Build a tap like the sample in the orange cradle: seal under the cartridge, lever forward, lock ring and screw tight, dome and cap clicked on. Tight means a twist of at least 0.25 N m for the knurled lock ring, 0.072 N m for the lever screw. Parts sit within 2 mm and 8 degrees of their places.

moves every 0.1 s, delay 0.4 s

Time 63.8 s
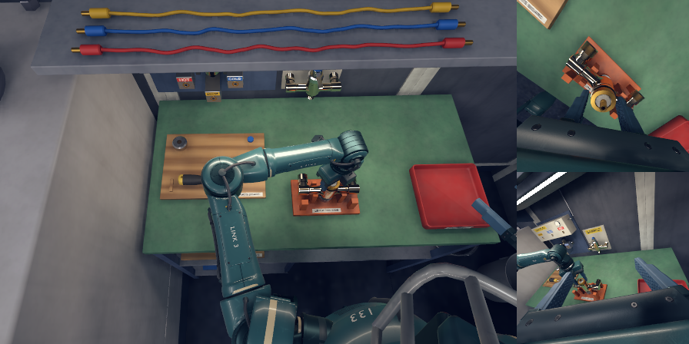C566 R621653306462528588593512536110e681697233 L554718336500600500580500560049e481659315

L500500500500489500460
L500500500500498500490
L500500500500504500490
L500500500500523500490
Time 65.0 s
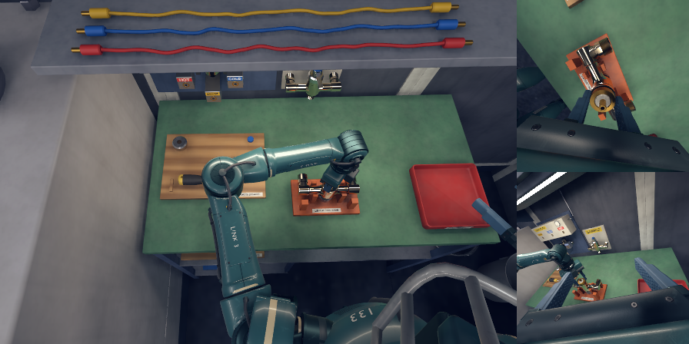C566 R621653306462528588593512536110e681697233 L554718336500600499569501572042e482660315

L499500500500555500500
L499500501500556500500
L499500501500555500500
L499500500500554500500
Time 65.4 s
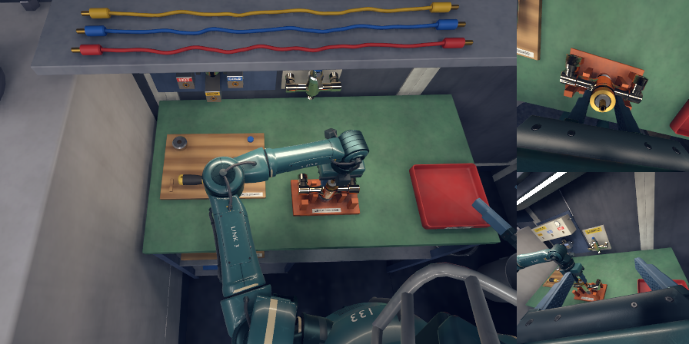C566 R621653306462528588593512536110e681697233 L554718336499600500600501496042e482661315

L499500501500555500500
L499500501500555500500e500499500
L499500501500555500500
L499500501500555500500
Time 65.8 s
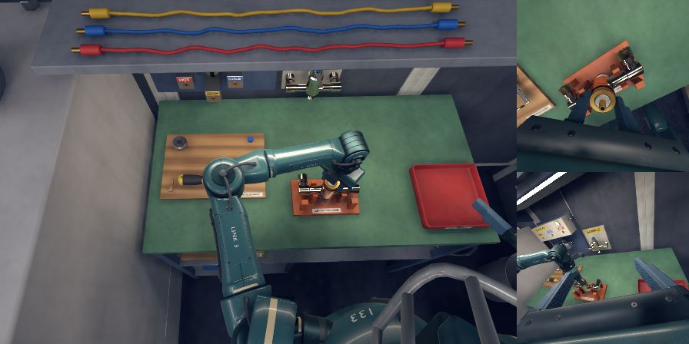C566 R621653306462528588593512536110e681697233 L554718336499600500565500424042e482662315

L499500501501555500500
L499500501501555500500
L499500501500555499500
L499500501500555499500
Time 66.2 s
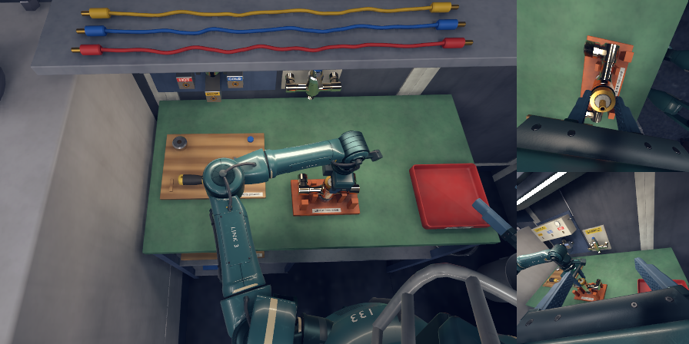C566 R621653306462528588593512536110e681697233 L554718336500600500498500400042e482662315

L499500501501556500500
L499500501501555500500
L500500501501555499500e500499500
L500500501501556499500
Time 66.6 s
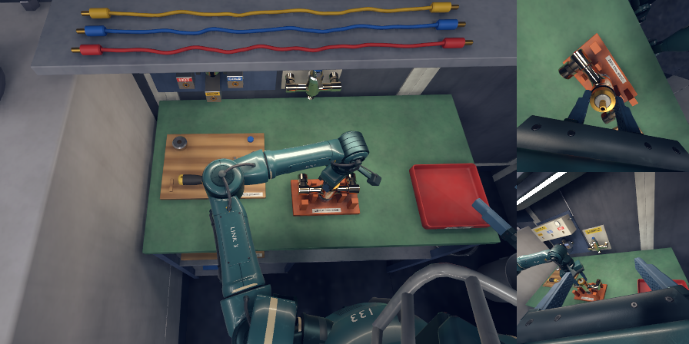C566 R621653306462528588593512536110e681697233 L554718336500600500419500442042e481663315

L500500501501555499500
L500500501500555500500
L500500501500551500500
L500500501500533500500
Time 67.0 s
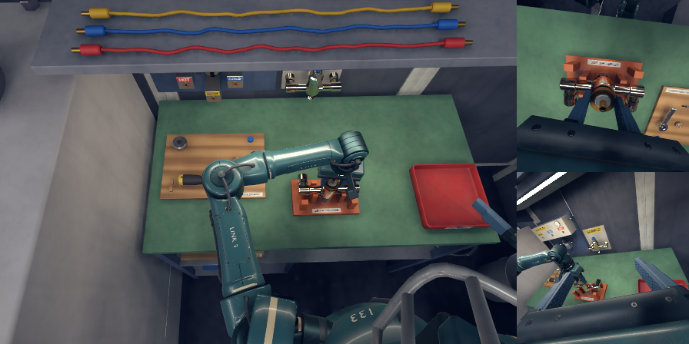C566 R621653306462528588593512536110e681697233 L554718336500600500402500522042e481664315

hold
hold
hold
L500500500500500500514
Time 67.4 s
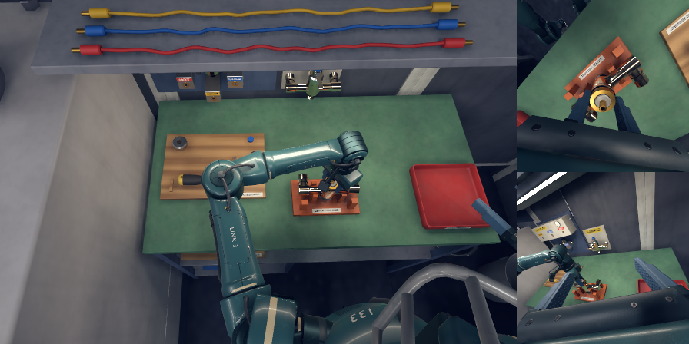C566 R621653306462528588593512536110e681697233 L554718336500600500441500581042e481664315

L500500500500500500507
hold
L500500500
L500500500500487500500
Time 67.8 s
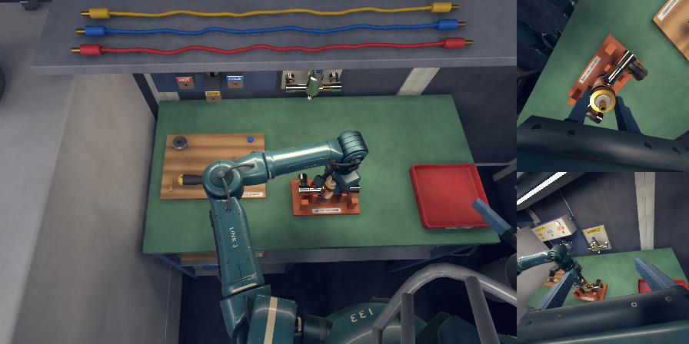C566 R621653306462528588593512536110e681697233 L554718336500600500457500590042e481664315

L500500500500464500500
L500500500500448500500e500497500
L500500500500443500500
L501500500500443500500
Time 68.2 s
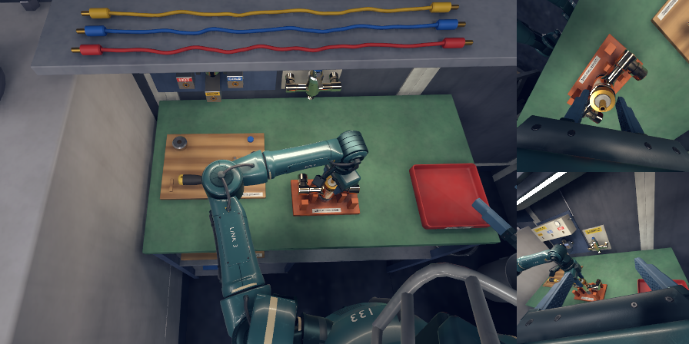C566 R621653306462528588593512536110e681697233 L554718336500600500455500589049e481664315

L501500500500442500500
L500500500500442500500
L500500500500442500500e498496499
L500500501500443500500
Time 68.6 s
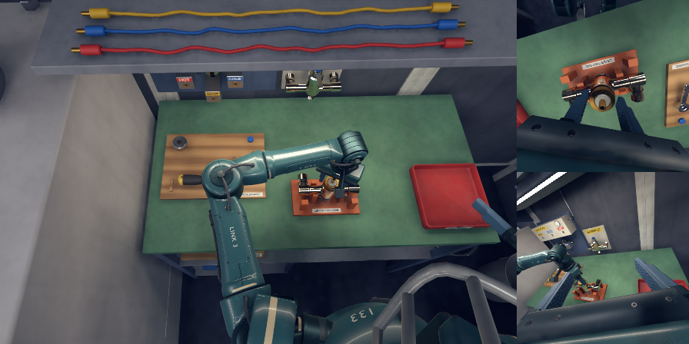C566 R621653306462528588593512536110e681697233 L554718336500600500406500534049e481663315

L500500501500443500500
L500500500500442500500
L500500500500443500500
L500500500500443500500
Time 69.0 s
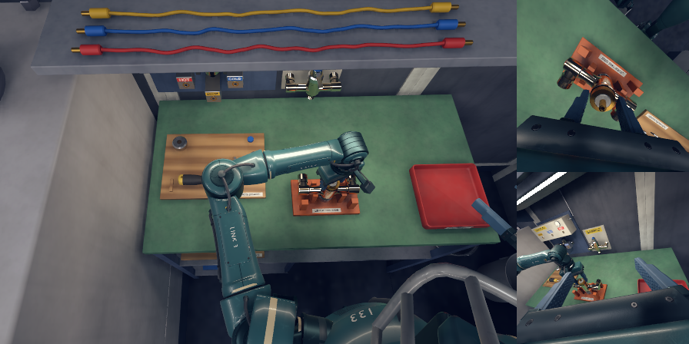C566 R621654306462528588593512536110e681697233 L554718336500600501413500450049e481663315

L500500500500442499500
L500500500500443499500e500497500
L499500500500443500500
L499500500500443500500
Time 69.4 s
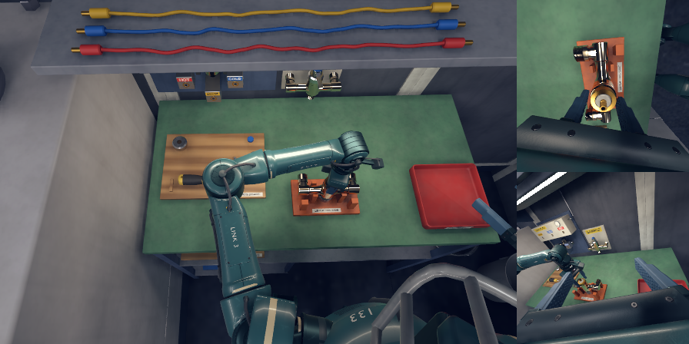C566 R621653306462528588593512536110e682697234 L554718336499600501482500402049e482663315

L500500500499442500500
L500500500499443500500
L500500500500443500500e501495500
L500500499500443500500
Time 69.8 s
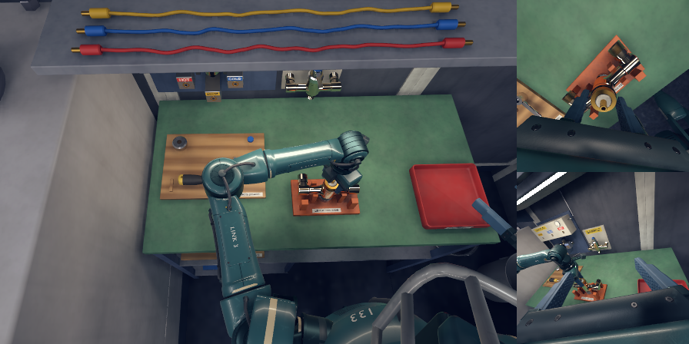C566 R621653306462528588593512536110e681697233 L554718336500600500563501422049e481662315

L500500499499442500500
L500500500499443500500
L500500500500443500500
L500499500500455500460
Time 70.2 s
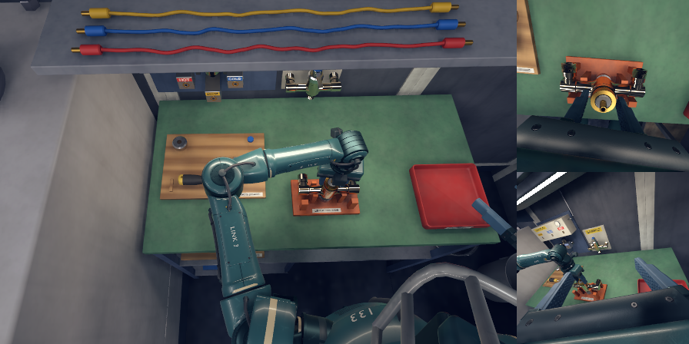C566 R621653306462528588593512536110e681697233 L554718336500600500600500497049e481661315

L500500500500478500460
L500500500500495500460
L500500500500500501460
L500500500500500501490
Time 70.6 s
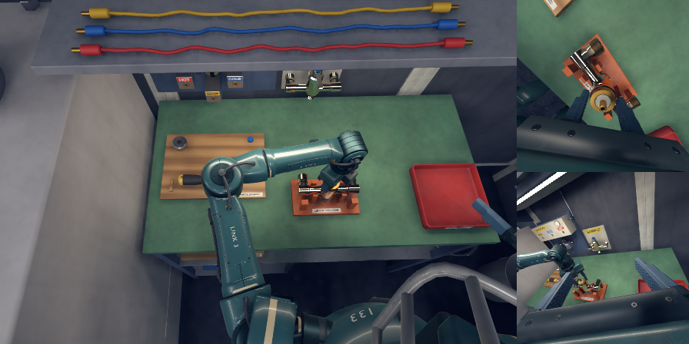C566 R621653306462528588593512536110e681697233 L554718336500600500569500573049e481660315

L500500500500500500490
L500500500500513500490
L500500500500536500500
L500500500500552500500
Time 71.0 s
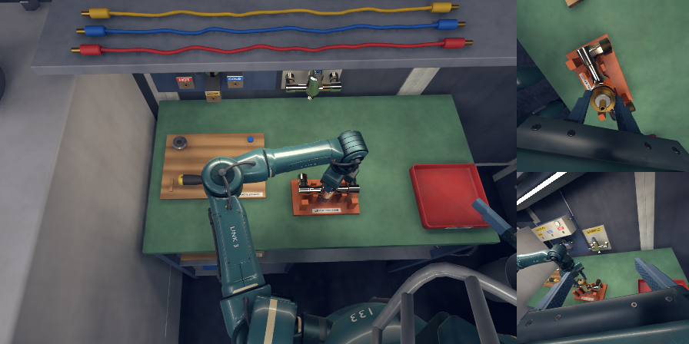C566 R621653306462528588593512536110e681697233 L554718336500600500560500580042e481660315

L500500500500557500500e501498500
L499500500500557500500
L499500500500557500500
L499500500500556500500
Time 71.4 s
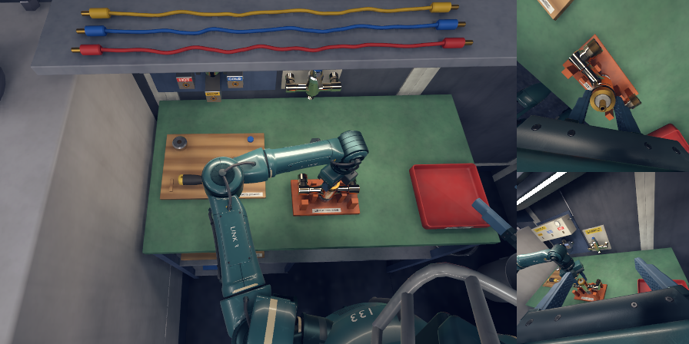C566 R621653306462528588593512536110e681697233 L554718336500600500584500554042e481661315

L499500500500556500500
L499500500500558500500
L499500501501557500500
L499500501501557500500
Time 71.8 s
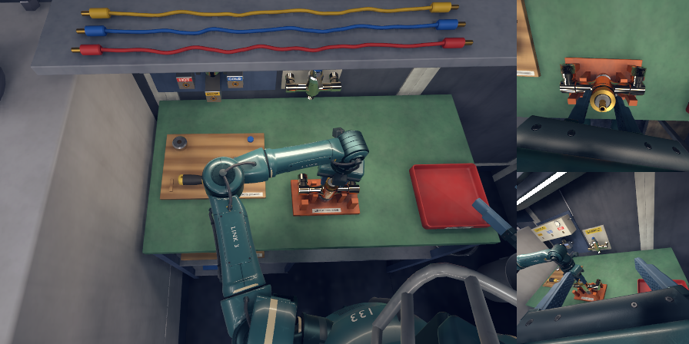C566 R621653306462528588593512536110e682697233 L554718336500600500596500472042e482661315

L499500501500556500500
L499500501500557500500
L499500501501558500500e500498500
L499500501501544500500
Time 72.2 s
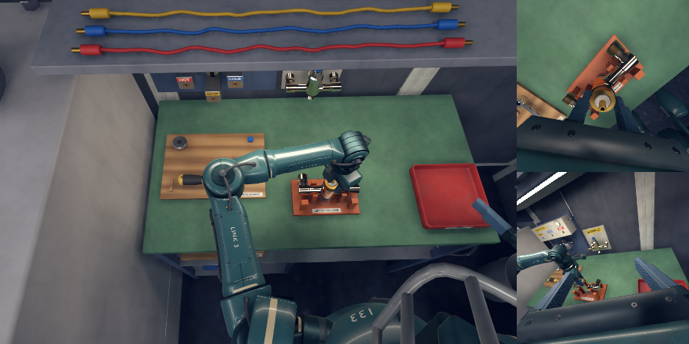C566 R621653306462528588593512536110e682697233 L554718336500600500542500409042e482662315

L499500501501521500500
hold
hold
L500500501500502500514
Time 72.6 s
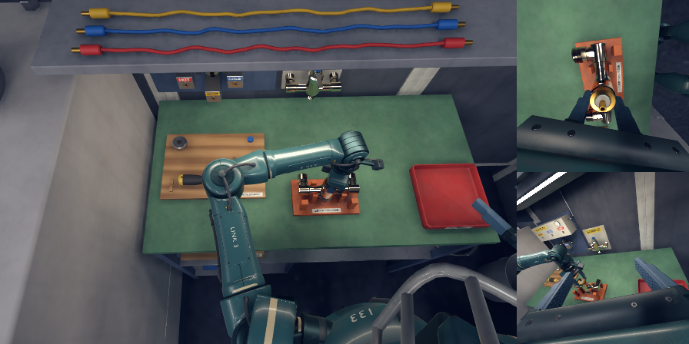C566 R621653306462528588593512536110e681697233 L554718336500600500460500408041e481663315

L500500501500502500513
hold
hold
hold
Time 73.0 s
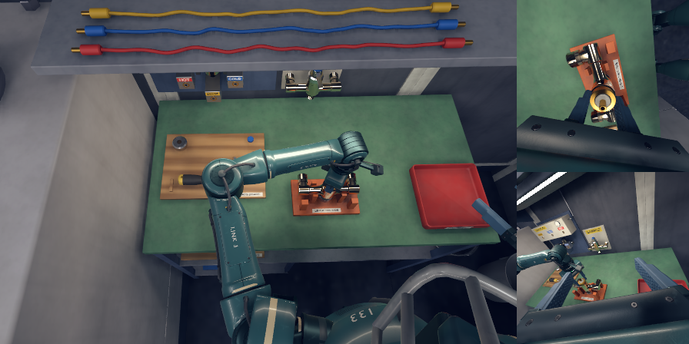C566 R621653306462528588593512536110e681697233 L554718336500600500452500412041e481662315

hold
L500494500
L500486500
L500477500
L497473501500498500510
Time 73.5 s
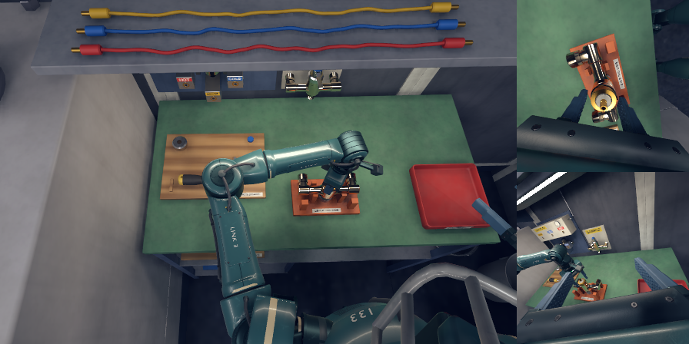C566 R621653306462528588593512536110e681697233 L554718336500600500451500413054e481662315

L482475506499488497500
L465482512497477494500
L455492516497470491500
L453502518498467490500
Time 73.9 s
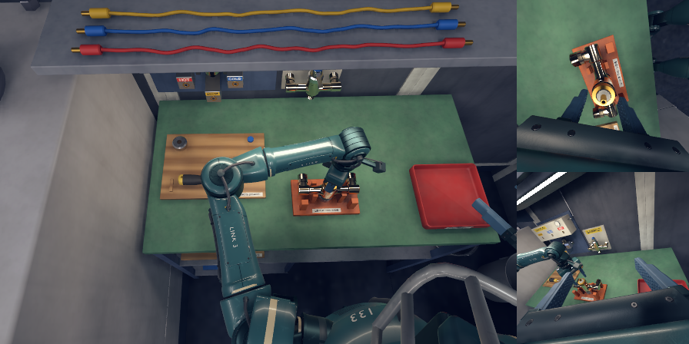C566 R621653306462528588593512536110e681697233 L554713336500600500451500413054e481660315

L455509518500465491500
L458512517501465491500
L458513518502465490500
L458513518503466491500e466507471
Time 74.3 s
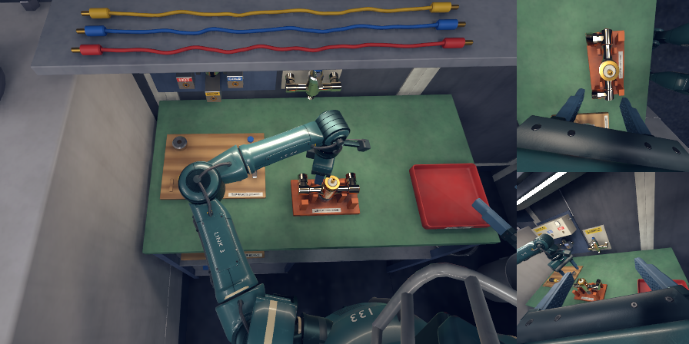C566 R621653306462528588593512536110e681697233 L541705341509600499478501402064e468658311

L458513518505465492500e470505471
L458514518506465492500e473506471
L457514518507465493500
L455513519508465494500
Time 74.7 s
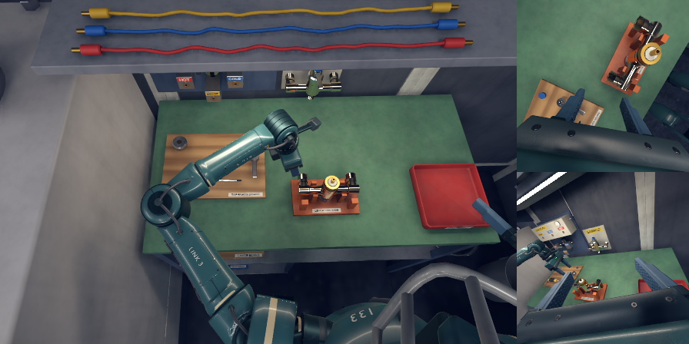C566 R621653306462528588593512536110e681697233 L523709349522597508531500405064e450664300

L455513518509465495500
L454513518510465496500
L454512518510466498500
L453513518510465499500
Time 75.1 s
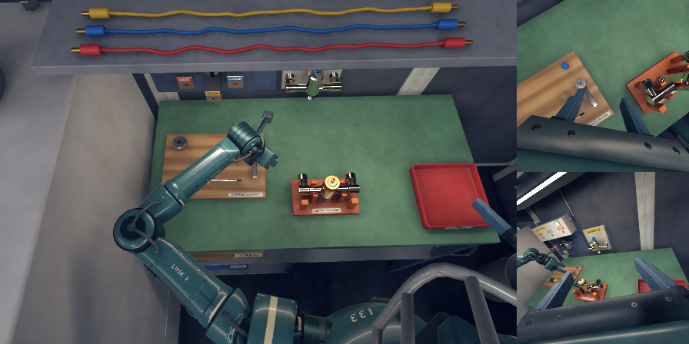C566 R621653306462528588593512536110e681697233 L504715358525593529575500434064e438666288

L453513517510464500500
L451513516510464502500
L451512515510465503500
L451513514510465504500e508505513
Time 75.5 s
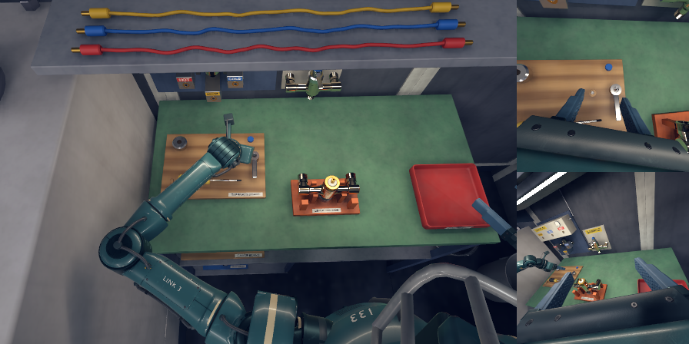C566 R621653306462528588593512536110e681697233 L485721366509586551598500481064e433668279

L450513513509465506500e513505520
L452510513508467506500
L461509510506474505500
L472506506503483504500
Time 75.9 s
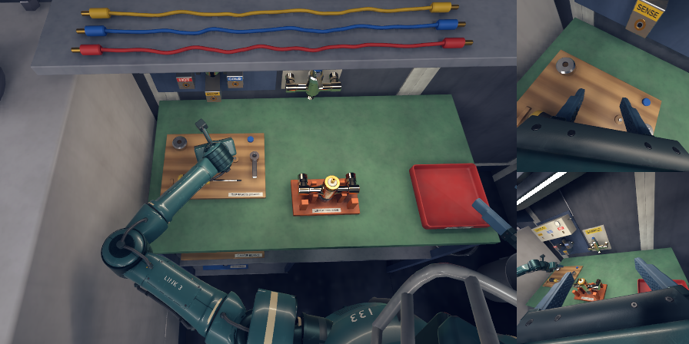C566 R621653306462528588593512536110e681697233 L464726374478577560594500534064e433671280

L486503503501491502500
L496500501
hold
hold
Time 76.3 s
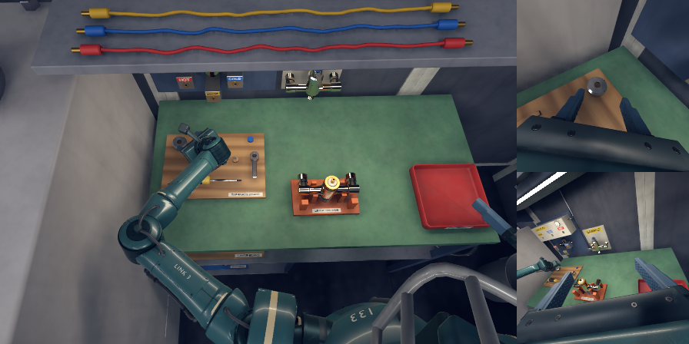C566 R621653306462528588593512536110e681697233 L444731380446567551569499573064e439674288

L496509504
L491518508
L490520509500500501500
L491518508
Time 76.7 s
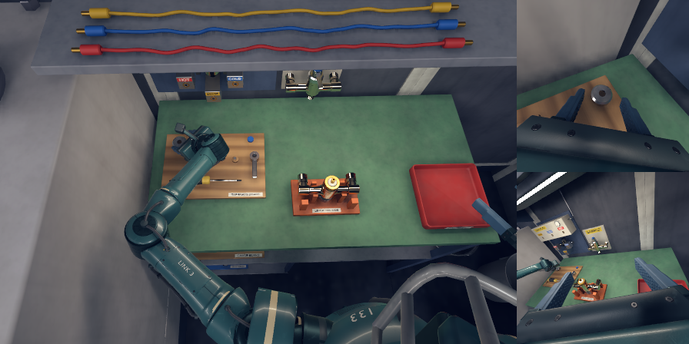C566 R621653306462528588593512536110e681697233 L440732381441566547563500578064e441675290

L492515506
L494512504
L497506502
hold
